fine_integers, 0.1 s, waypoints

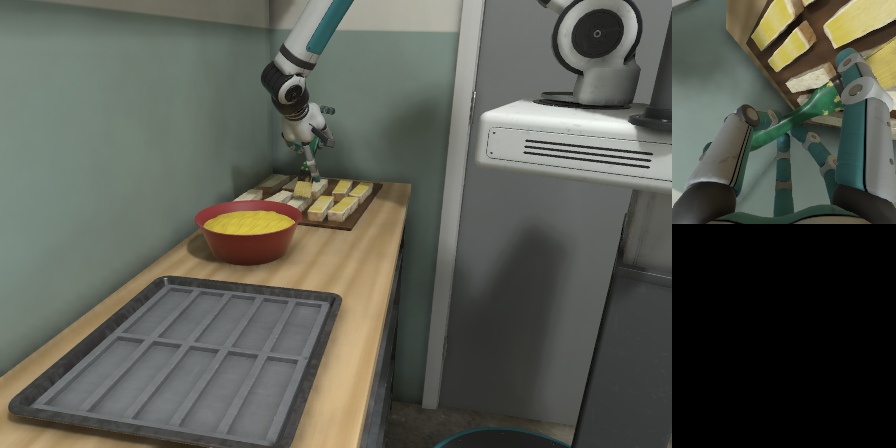R 649 -88 977, 22 -74 -63, 96 29 0, 18, tips 0 -17 147, 89 -29 145, 10 13 147, -11 14 147, -96 -31 142. Base. Camera -24 903 1205, 49 -80 -34, -85 -52 2
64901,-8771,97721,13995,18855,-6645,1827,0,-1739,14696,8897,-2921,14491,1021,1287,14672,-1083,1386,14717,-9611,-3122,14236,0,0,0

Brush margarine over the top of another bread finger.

64707,-3932,96499,14092,18875,-6628,332,0,1354,12500,8976,-2963,14498,1128,-821,13669,-1250,-1019,13498,-9579,-3118,14254,-23,-56,3
